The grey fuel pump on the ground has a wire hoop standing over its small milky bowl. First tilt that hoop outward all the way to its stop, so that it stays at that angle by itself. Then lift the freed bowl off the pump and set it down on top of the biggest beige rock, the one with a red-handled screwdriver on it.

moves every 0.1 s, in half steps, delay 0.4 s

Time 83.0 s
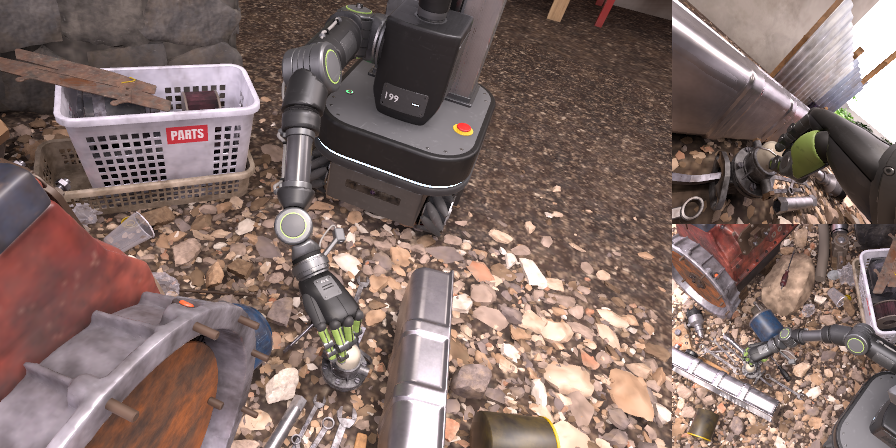C542 R530675366522592467550461423006t517529613i524552609m506552609r489576611l472577598e505603464

R488518517
R492518513
R493516509
R495516507
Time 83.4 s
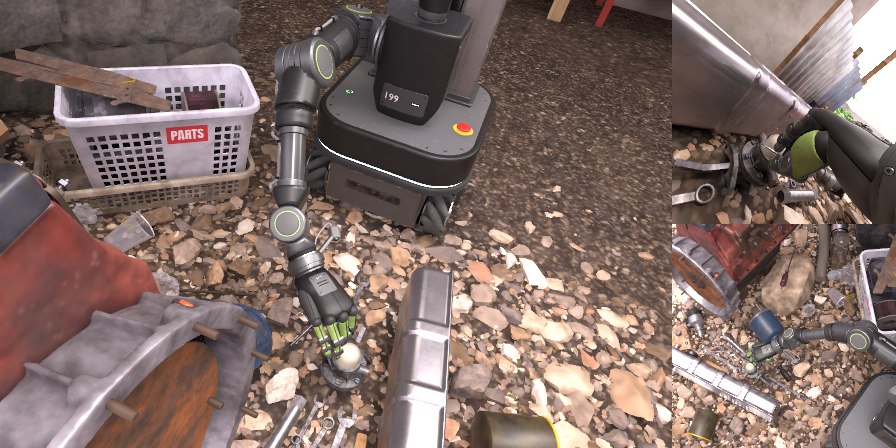C542 R528677369522592467550461423005t517529613i525550608m506551609r489576611l472577598e501603466

R495510505
R498494504m500501500
R499476504i500501500m500502500
R498462502
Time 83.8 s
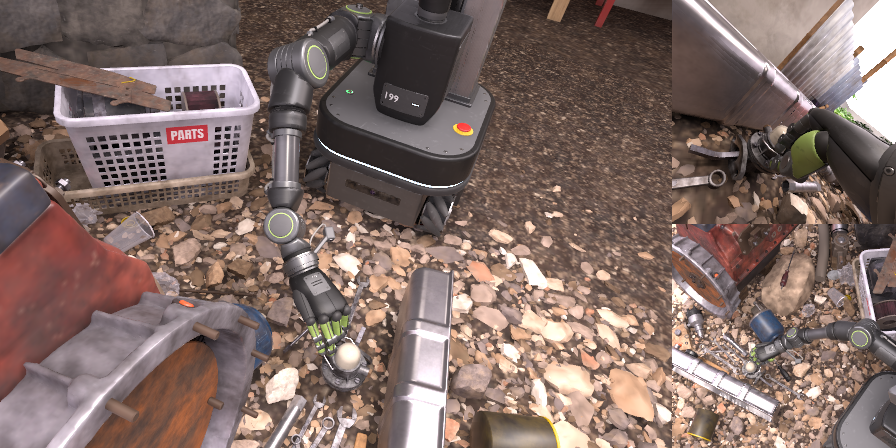C542 R526681372522592467550461423005t517529613i524550608m506551609r489576611l472577598e498604467

R500456502
R500464502m500499500
R500472500m500499500
R498486500
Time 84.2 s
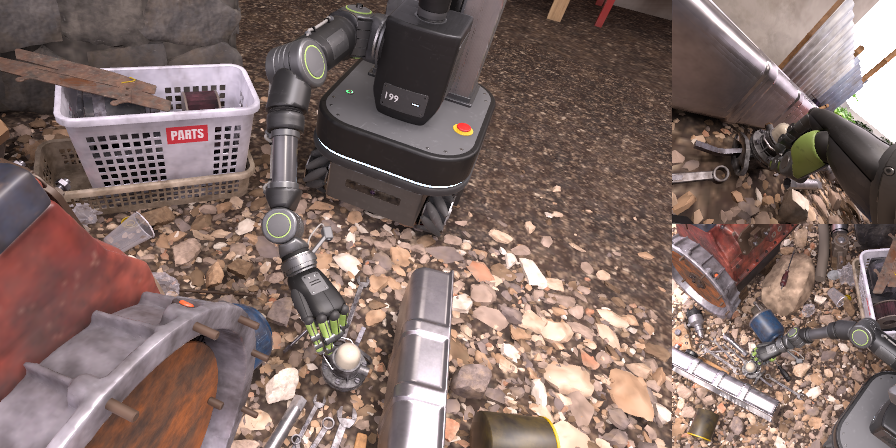C542 R526681373522592467550461423005t517529613i524551608m506551609r489576611l472577598e497604467

R500492500i500499500
hold
hold
R505498495502506502500t499502500i501518505m501516505r500493500l499497501
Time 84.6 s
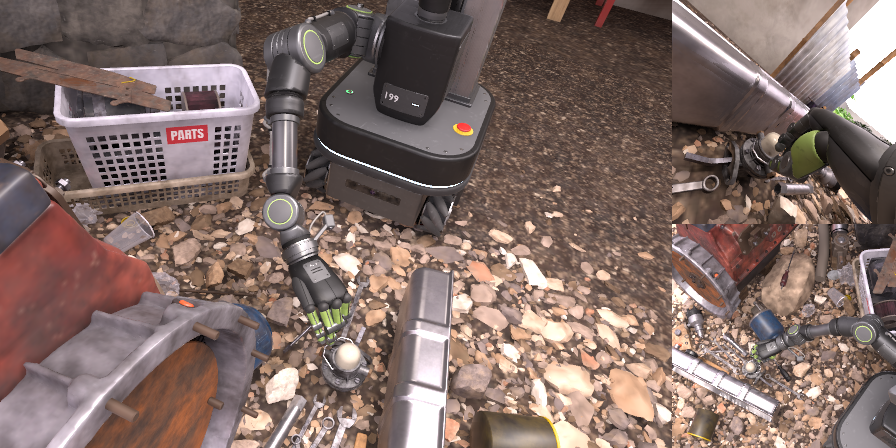C542 R525674373522592467550461423006t517529613i524551608m506551608r489576611l472577598e496598468

R509498489506514503500t499497500i501524506m500520506r500499500l500498501
R516496482507524505500t499491500i501526505m500523505r500506500l500504499
R519498478509530505500t500485500i500521501m500520502r500513500l501509498
R521498477513536506500t500486500i500514500m500515501r500513500l500510497
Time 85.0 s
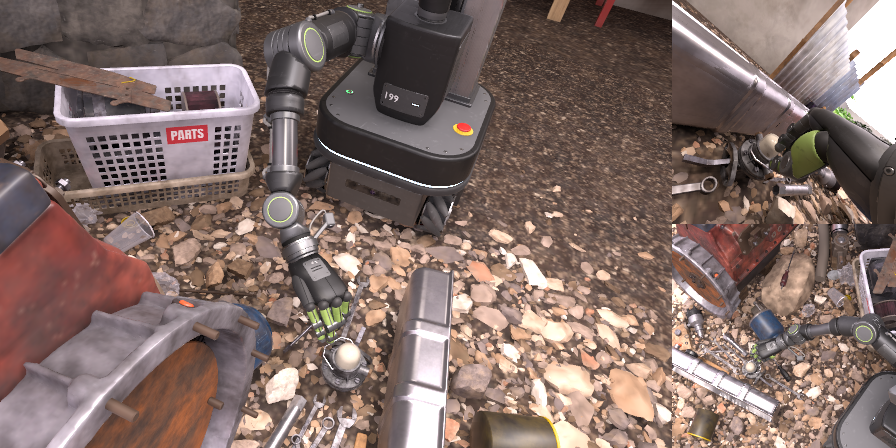C542 R525673373521592467550461423005t517529613i524551608m506551609r489576611l472577598e496597468

R521498475513538506500m500512500
R519500474513538506500
R517506476513536506500l500504499
R512514481512534504500e542514485
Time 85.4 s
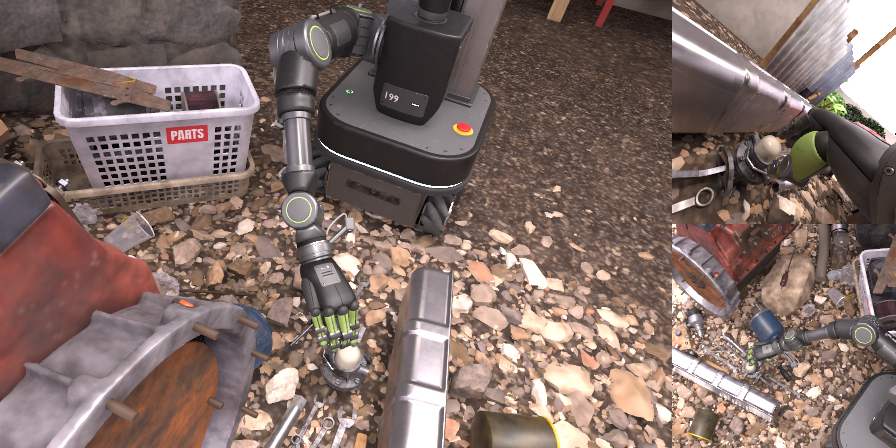C542 R528673369513594470537467413042t516520614i525580614m506577614r489581612l472580598e498596467

R505524491510530501500m500501500
R501524496508522501500
R502514498506514503500
R500508500
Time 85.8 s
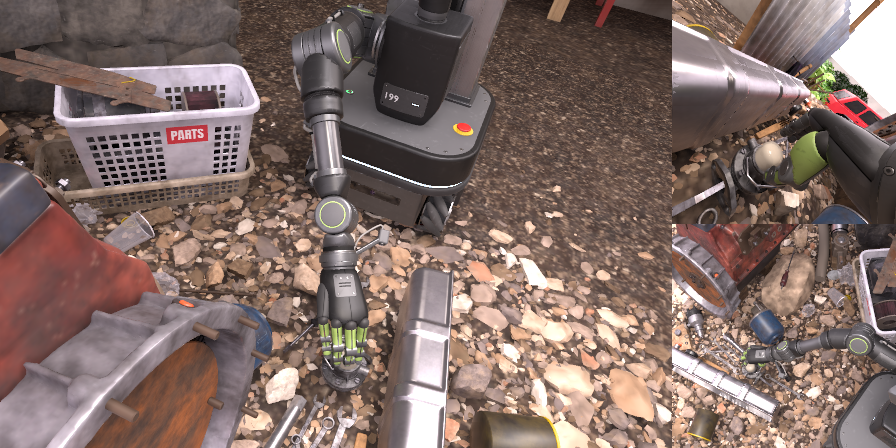C542 R532674365503597477514477404055t516514613i525584613m506586614r489587611l472584597e508595464

R502504500500504500500
hold
hold
hold
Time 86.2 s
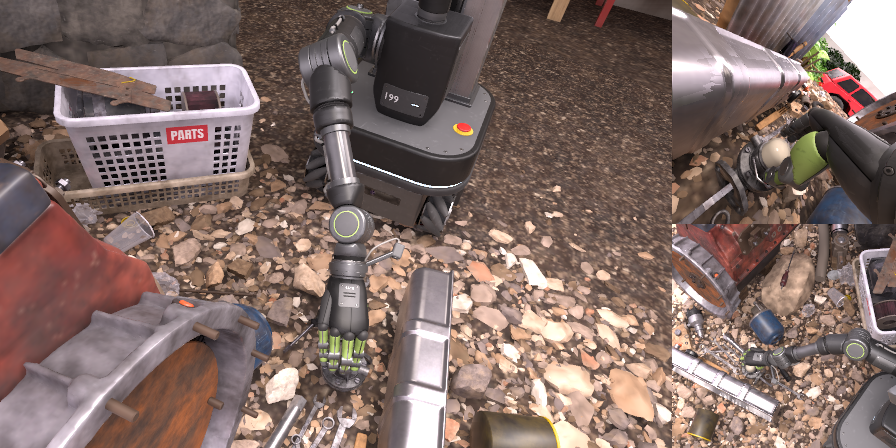C542 R532679364500599483500483401056t516513613i525584613m506587614r489587611l472587596e512599462

Rt500506500i500494501m500495500r500495500l500495502
Rt500512500m500489500r500490500l500490503
Rt500512500m500488500r500489500l500490503
Rt500505500i500497500m500495500r500494500l500496501
Rt500504500i500498500m500496500r500495500l500496501
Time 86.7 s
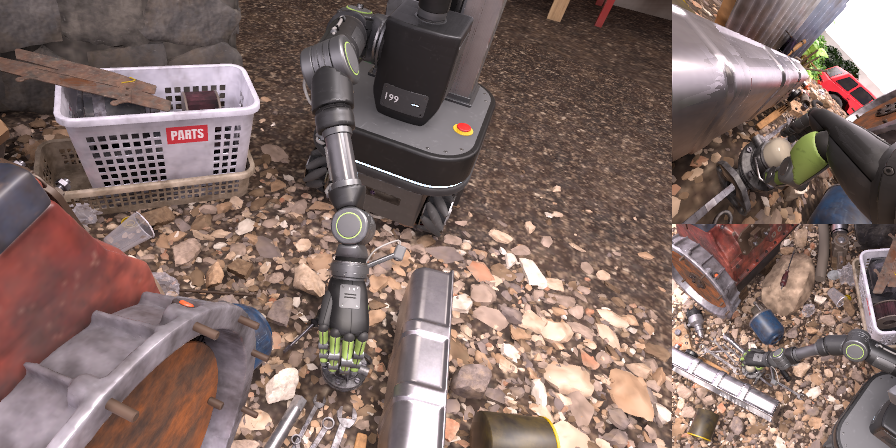C542 R532679364500598482499482402056t516513613i525584613m506587614r489587611l472587596e513599462

Rt500499500m500499500
hold
Ri500498500
hold
